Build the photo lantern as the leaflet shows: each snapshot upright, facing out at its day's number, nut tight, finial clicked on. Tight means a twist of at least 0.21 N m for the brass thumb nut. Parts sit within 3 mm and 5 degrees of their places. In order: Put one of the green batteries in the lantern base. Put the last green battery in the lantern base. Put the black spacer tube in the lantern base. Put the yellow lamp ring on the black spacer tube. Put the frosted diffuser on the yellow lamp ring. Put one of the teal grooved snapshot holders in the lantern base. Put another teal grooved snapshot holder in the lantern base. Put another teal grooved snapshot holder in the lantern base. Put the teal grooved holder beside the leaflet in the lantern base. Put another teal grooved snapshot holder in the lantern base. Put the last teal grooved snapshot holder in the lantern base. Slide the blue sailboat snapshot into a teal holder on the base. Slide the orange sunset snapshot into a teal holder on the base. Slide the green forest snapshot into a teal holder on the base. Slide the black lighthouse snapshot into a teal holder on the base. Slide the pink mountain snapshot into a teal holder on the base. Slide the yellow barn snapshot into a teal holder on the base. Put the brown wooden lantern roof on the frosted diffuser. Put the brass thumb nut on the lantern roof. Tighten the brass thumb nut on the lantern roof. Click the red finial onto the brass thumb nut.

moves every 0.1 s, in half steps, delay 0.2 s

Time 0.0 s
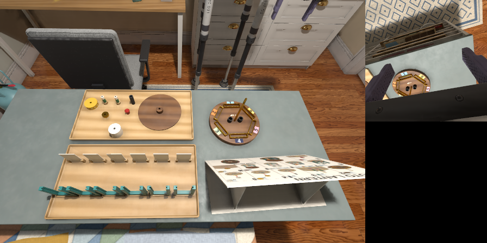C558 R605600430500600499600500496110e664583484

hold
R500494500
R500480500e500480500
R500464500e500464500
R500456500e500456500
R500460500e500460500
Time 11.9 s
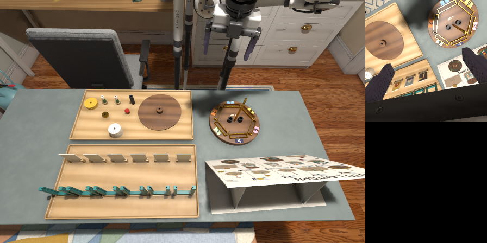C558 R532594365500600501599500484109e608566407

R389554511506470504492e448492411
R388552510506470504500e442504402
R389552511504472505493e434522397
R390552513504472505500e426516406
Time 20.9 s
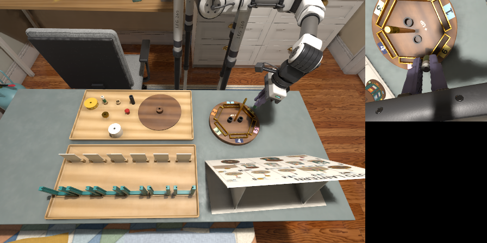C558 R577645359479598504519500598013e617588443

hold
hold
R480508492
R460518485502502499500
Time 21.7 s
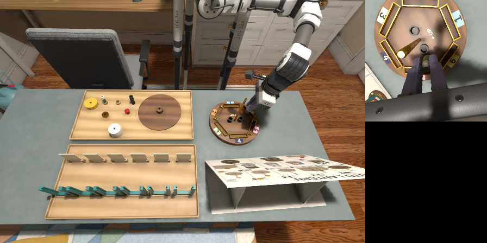C558 R569650357480598505520499598013e617590438

R499520498
R500508500
hold
hold
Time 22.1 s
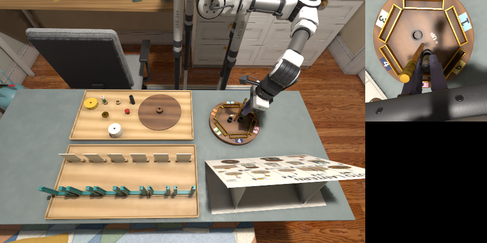C558 R567655356480598504520500598013e617592435

R500510500
R500520500
R500522500
R500516500
R500510500
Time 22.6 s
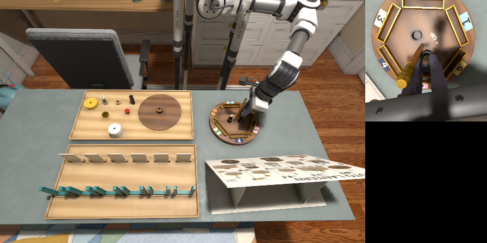C558 R567657356480598504520500598013e617594435

R500508500
R500510500
R500510500
R500506500
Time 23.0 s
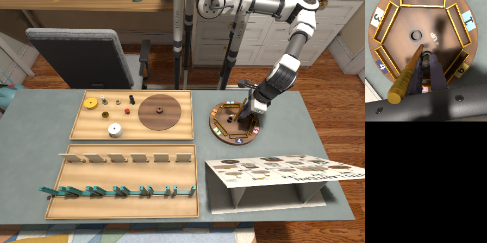C558 R567660356480598504520500598013e617595435

hold
hold
R500514500
R500524500
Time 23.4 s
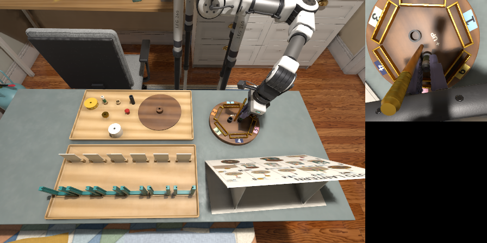C558 R567661356480598504520500598013e617595435

R500522500
R500512500
R500506500
hold
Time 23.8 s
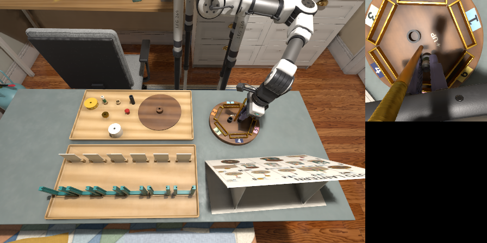C558 R567665356480598504520500598013e617597435

hold
R500500500
hold
hold
hold
R500500500500500500514
R500500500500500500513
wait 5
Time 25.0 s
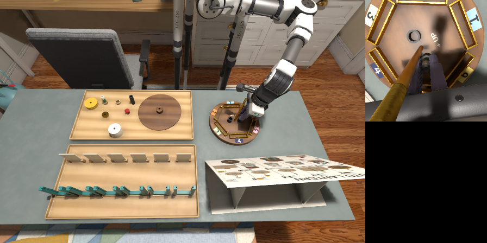C558 R567665356480598504520500598013e617597435

hold
R500498500
R500492500
R498484501
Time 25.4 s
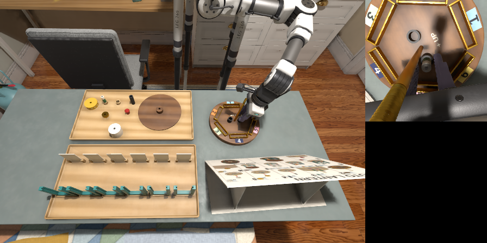C558 R567665356480598504520500598026e617597435

R498474501
R500458500
R500436500
R500414500
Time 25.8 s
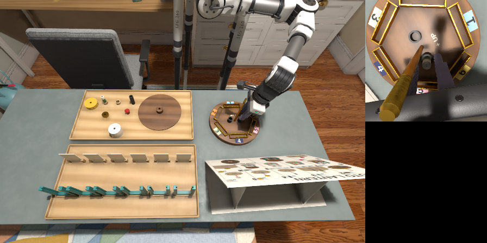C558 R567661356480598504520500598026e617595435

R500394500
R500380500
R498374501503498501500
R482382503502492499500
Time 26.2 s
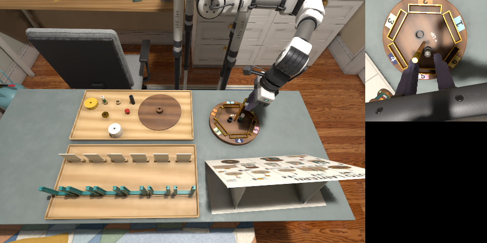C558 R567641356481598504520500598026e617586436

R449400506501482497500
R417432512501474497500
R392478515501470497500
R380512517501470497503
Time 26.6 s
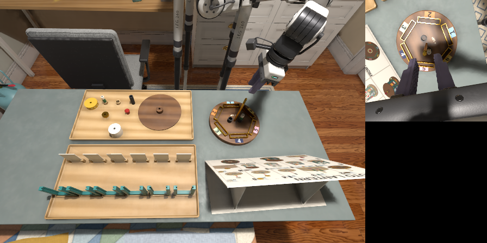C558 R560618357482598503511499599026e616573434

R376526516499470498500
R376530516499468498500
R377532518500468500500
R377532518500470500500e460476398
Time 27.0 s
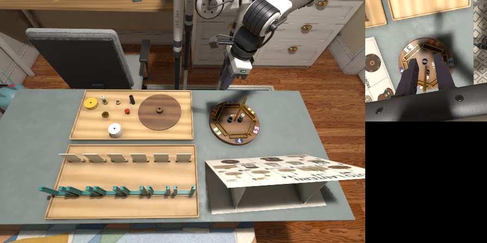C558 R535620360484599499489499599026e612564424

R376532516500470500500e452506377
R376532516498470501500e435508371
R377530518498470501500e419516368
R377530518498470501503e401506372
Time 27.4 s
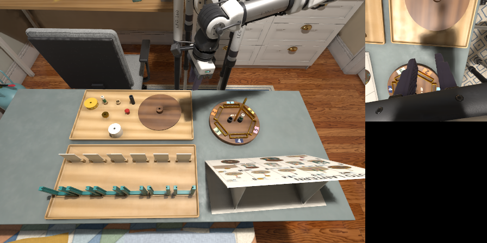C558 R509627364485599496467499594029e604558402

R376530516498470501500e385500381
R378530516498470501500e373518387
R378530518498468501500e365520401
R377532518498468501500
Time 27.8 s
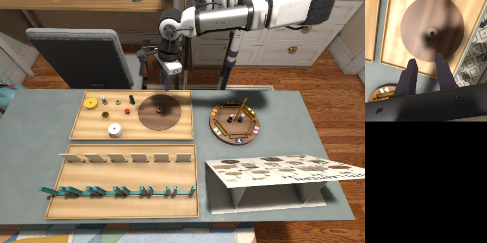C558 R483633368487599492447500585029e583559375

R376530516496470501500
R376530516497470503500
R378530518497470503500
R378530518497470503503
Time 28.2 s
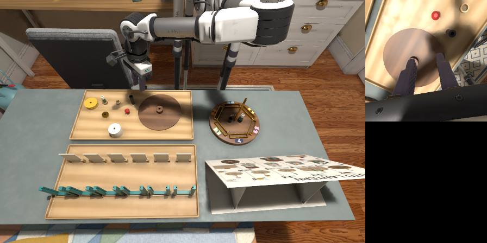C558 R457639372489599488429501571032e552561357

R378528518497470503500
R382528516497470503500
R392526515497474503500
R408530511497476503500
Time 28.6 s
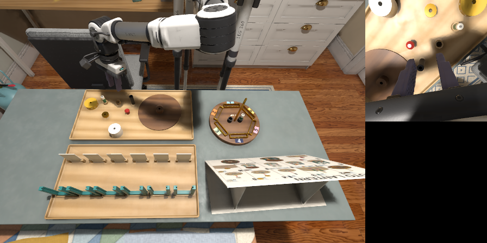C558 R431646376491598484416501553035e521564352

R432540506499480503500
R456550503499484503500
R478552499
R493542498
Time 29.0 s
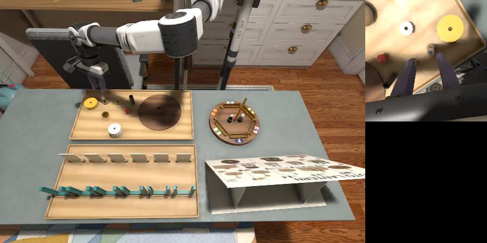C558 R413653378492598482408500539035e500570355

R499522498
R502506499
hold
hold
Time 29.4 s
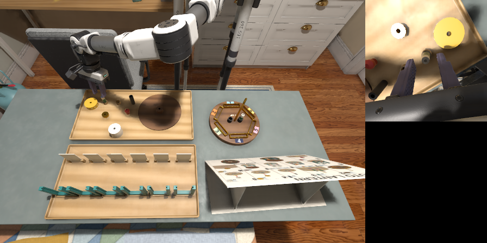C558 R412660378492598481407499537035e496575355

hold
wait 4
R502518499
R502536499
R500540500
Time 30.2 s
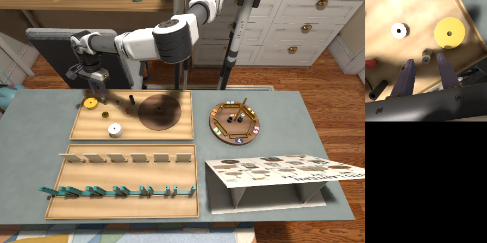C558 R412661378492598481407499537035e496575355

R500532500
R500520500
hold
R500500500
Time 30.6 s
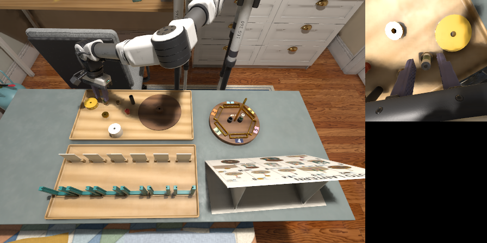C558 R412668378492598481407499537035e495579355

R500498500500500500465
hold
R500500500
hold
hold
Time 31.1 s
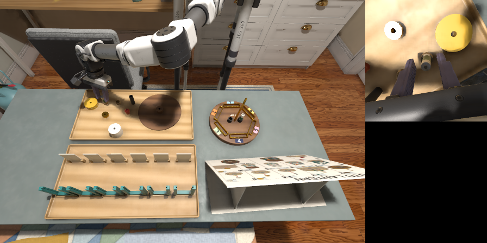C558 R412668378492598481407499537035e495580355

hold
hold
hold
R500492500
R500484500
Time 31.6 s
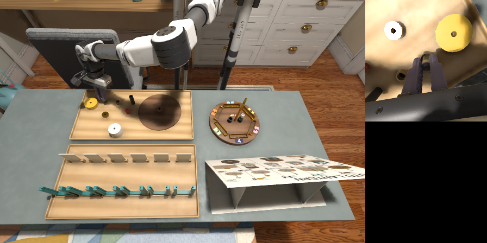C558 R412669378492598481407499537013e495580355

R500474500
R504468499500498500500
R520456490500490500500
R541448483500482500500
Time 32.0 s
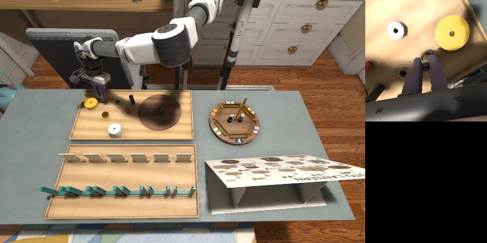C558 R412665378492598481407499537013e495578355

R574460468500472500500
R603480455500464500500
R619490447499458498500
R622492448501456497500
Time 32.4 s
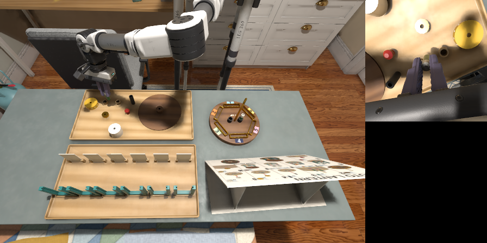C558 R424656373494598479402499522013e504572353

R622490450501456497500
R623492452499456498500
R624492456500458500500
R626492460500458500500
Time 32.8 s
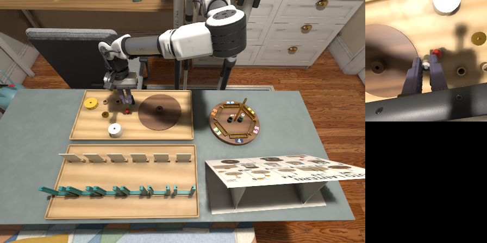C558 R449654362501598479401499490013e528567351

R628490465499456498500
R628490471499456498500e613488541
R628490478502456499500e624516548
R630492483502458499500e624518558
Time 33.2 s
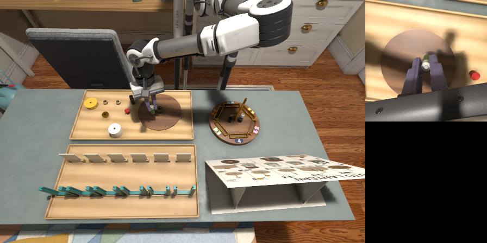C558 R476652354508598480409499459013e553562357

R631492490499458498500
R631490496499456498500
R631490502500456500500
R631492507500458500500e597506600
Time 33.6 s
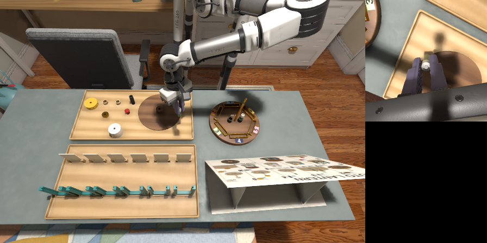C558 R504650351514598484426499433013e579563370

R629492509499458498500e592522604
R627492508501458497500e578516605
R619492509501460497500
R608494509500464500500
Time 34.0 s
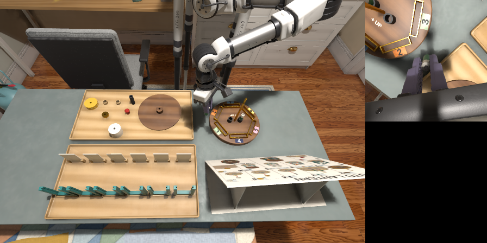C558 R532648353518598489451499413013e599563391

R590506507500468500500
R570522506502474499500
R540536504501484497500
R515540501499492498500
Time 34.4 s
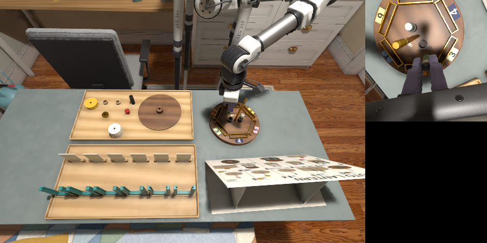C558 R554648354520598494474499403013e609563411

R502528499
R500512500
hold
hold
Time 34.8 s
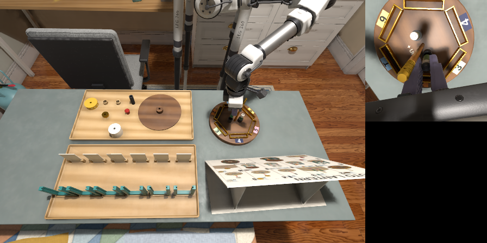C558 R557655355521598496480500402013e610567412

hold
R498510501
R498520501500502500500
R498518501
R500508500
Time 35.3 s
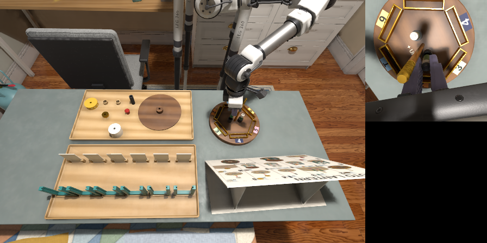C558 R557656355521598495480500402013e610567412

R500502500
hold
hold
R500502500
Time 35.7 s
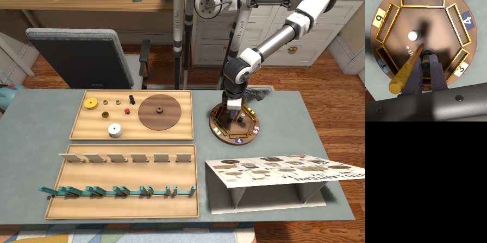C558 R557658355521598495479500402013e610569411

R500504500
R500506500
R500506500
R500508500
R500510500
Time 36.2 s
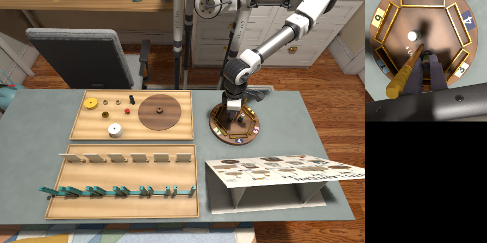C558 R557659355521598495479500402013e610569411

hold
hold
hold
R500512500
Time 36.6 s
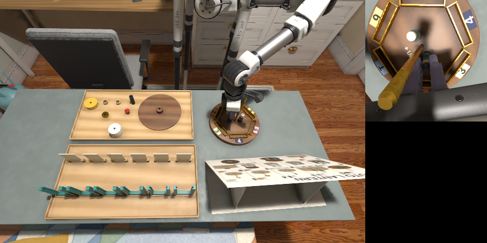C558 R557661355521598495479500402013e611570411

R500524500
R500524500
R500514500
hold
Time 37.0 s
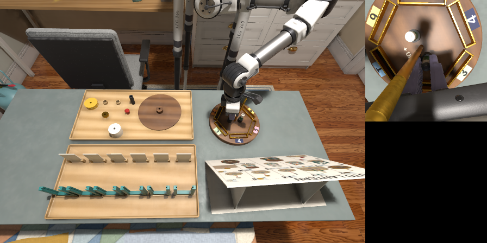C558 R557664355521598495479500402013e611572410

hold
R500500500
hold
hold
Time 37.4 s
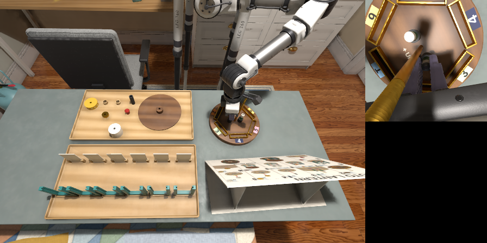C558 R557664355521598495479500402013e611572409

hold
R500500500500500500514
R500500500500500500513
hold
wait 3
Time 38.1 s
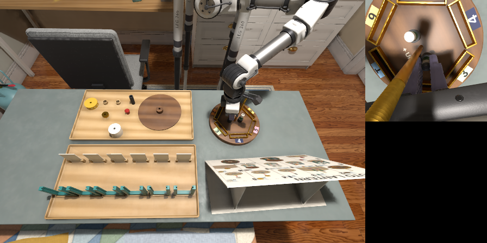C558 R557664355521598495479500402015e611572410

hold
R500494500
R500484500
R500472500
R498460501500502500500
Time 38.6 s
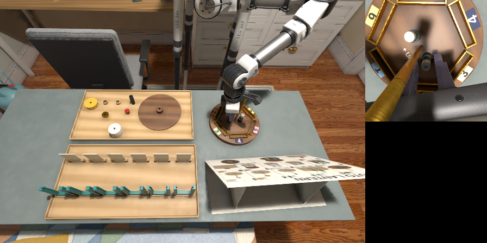C558 R557664355521598495479500402026e611572410

R489442500498506501500
R471434498498514501503
R436444494498522501500
R403466491497526499500
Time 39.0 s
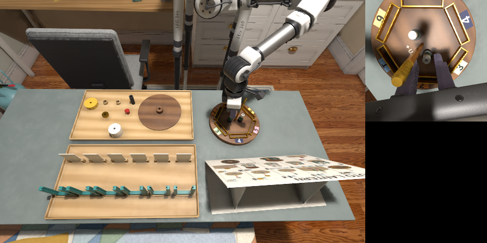C558 R556655355520598494477499403026e610567412

R385486489496528500500
R379498490496530500500
R379504492495530498500
R378506494495530498503
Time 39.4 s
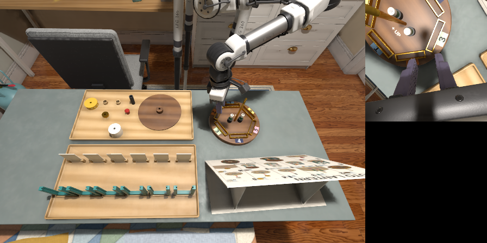C558 R538647353519597488460497408029e604563400

R379504500495530498500
R379502509495528498500
R381502519494528496500
R381504525494530496503
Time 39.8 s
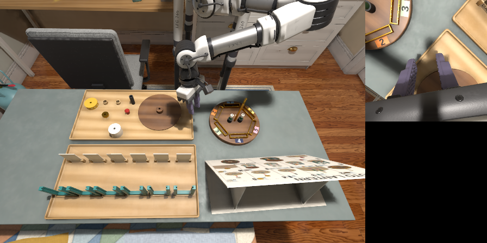C558 R512648352518597481441495420032e587564377

R382504533496530495500
R387504540496528495500
R390502549494528496500
R394502552493528494503
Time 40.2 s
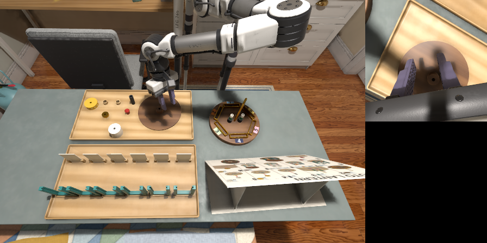C558 R487648357516595473425495434035e562565359

R395502556495528493500
R401504554495526493500
R410504551495524493500
R424510543495522493500
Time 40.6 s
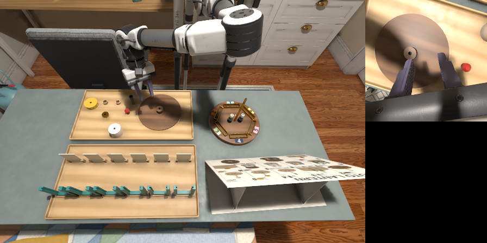C558 R464649368515593467413496451038e533566352

R442526534496520495500
R463540520497514497503
R482546509
R494538502500502500500
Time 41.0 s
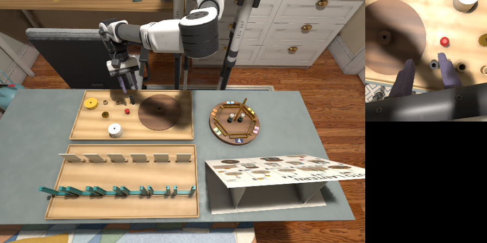C558 R447652378514591461406500466038e511569352

R500520500
R500506500500500500503
hold
hold
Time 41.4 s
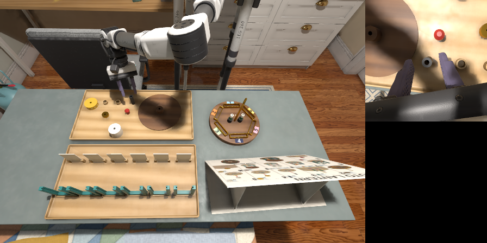C558 R445659379513591460405500469041e506573352

hold
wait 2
R502520499
R502538499
R502544499
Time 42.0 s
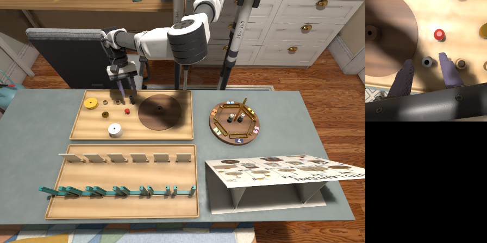C558 R445660379513591460405500469041e506574353

R500534500
R500520500
hold
hold
